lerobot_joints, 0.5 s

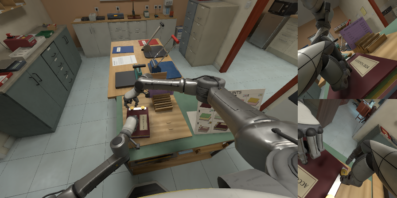R joints 64 30 -73 81 92 -48 -38, 643 20 971, 0 0 -100, -2 100 0, 22, tips 14 23 134, 17 76 135, 7 47 80, -11 43 72. L joints 8 22 -56 98 -49 -35 74, 537 -5 929, 53 -24 -82, -75 33 -58, 0, tips 22 -47 87, 19 -48 133, 7 -47 80, -11 -43 71. Torso joints 907. Base. Head -10 48. Camera 132 -14 1604, 66 -12 -74, -17 -98 0
{"right_j1.pos": 63.6, "right_j2.pos": 29.6, "right_j3.pos": -73.4, "right_j4.pos": 81.3, "right_j5.pos": 92.1, "right_j6.pos": -48.3, "right_j7.pos": -37.8, "right_grip.pos": 21, "right_thumb_x.pos": 14.0, "right_thumb_y.pos": 22.9, "right_thumb_z.pos": 134.3, "right_index_x.pos": 16.6, "right_index_y.pos": 75.7, "right_index_z.pos": 135.1, "right_middle_x.pos": 7.1, "right_middle_y.pos": 46.6, "right_middle_z.pos": 80.0, "right_ring_x.pos": -10.7, "right_ring_y.pos": 43.2, "right_ring_z.pos": 71.5, "left_j1.pos": 8.2, "left_j2.pos": 21.8, "left_j3.pos": -56.3, "left_j4.pos": 98.3, "left_j5.pos": -48.6, "left_j6.pos": -34.9, "left_j7.pos": 74.3, "left_grip.pos": 0, "left_thumb_x.pos": 22.3, "left_thumb_y.pos": -46.8, "left_thumb_z.pos": 86.9, "left_index_x.pos": 19.1, "left_index_y.pos": -48.3, "left_index_z.pos": 133.2, "left_middle_x.pos": 6.6, "left_middle_y.pos": -47.3, "left_middle_z.pos": 80.3, "left_ring_x.pos": -10.8, "left_ring_y.pos": -43.1, "left_ring_z.pos": 71.3, "t1.pos": 906.6, "forward.pos": 0.0, "left.pos": 0.0, "turn_left.pos": 0.0, "pan.pos": -10.0, "tilt.pos": 48.0}

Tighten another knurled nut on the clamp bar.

{"right_j1.pos": 63.7, "right_j2.pos": 29.1, "right_j3.pos": -72.9, "right_j4.pos": 80.1, "right_j5.pos": 92.9, "right_j6.pos": -48.9, "right_j7.pos": -38.7, "right_grip.pos": 18, "right_thumb_x.pos": 14.3, "right_thumb_y.pos": 27.2, "right_thumb_z.pos": 133.8, "right_index_x.pos": 16.6, "right_index_y.pos": 75.0, "right_index_z.pos": 135.8, "right_middle_x.pos": 7.0, "right_middle_y.pos": 46.6, "right_middle_z.pos": 80.1, "right_ring_x.pos": -10.7, "right_ring_y.pos": 43.2, "right_ring_z.pos": 71.9, "left_j1.pos": 8.0, "left_j2.pos": 21.7, "left_j3.pos": -56.3, "left_j4.pos": 97.5, "left_j5.pos": -48.8, "left_j6.pos": -34.6, "left_j7.pos": 74.5, "left_grip.pos": 0, "left_thumb_x.pos": 22.7, "left_thumb_y.pos": -47.3, "left_thumb_z.pos": 86.8, "left_index_x.pos": 18.5, "left_index_y.pos": -43.4, "left_index_z.pos": 130.9, "left_middle_x.pos": 6.6, "left_middle_y.pos": -47.3, "left_middle_z.pos": 80.2, "left_ring_x.pos": -10.6, "left_ring_y.pos": -43.0, "left_ring_z.pos": 71.2, "t1.pos": 906.0, "forward.pos": 0.2, "left.pos": -0.1, "turn_left.pos": 0.0, "pan.pos": -10.1, "tilt.pos": 47.9}
